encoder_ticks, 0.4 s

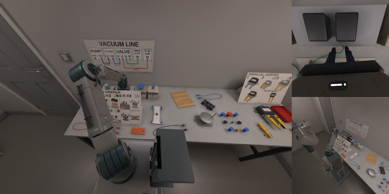R joints 57 54 -35 93 45 42 -28, 165 -568 81, 4 -8 -100, -100 -9 -3, 30. Torso joints 599. Base. Head -87 48. Camera -72 71 788, 3 -66 -75, -100 -5 0
2694,2664,1654,3104,2564,2529,1731,30,599,0,0,2048,1058,2599

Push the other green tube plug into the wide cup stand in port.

2707,2688,1666,2990,2489,2700,1721,30,599,0,0,2048,1059,2598
